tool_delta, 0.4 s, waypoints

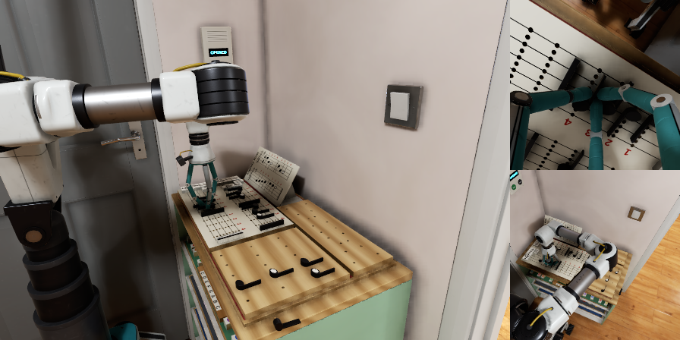R -177 425 874, 0 100 -2, -42 2 91, 5, tips 0 -11 199, 7 5 200, -6 5 199. Base. Camera 1249, -2 34 94, 100 5 0

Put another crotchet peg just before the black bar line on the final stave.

R500500497500500500506t500499501i503502500m495502500 B500500500
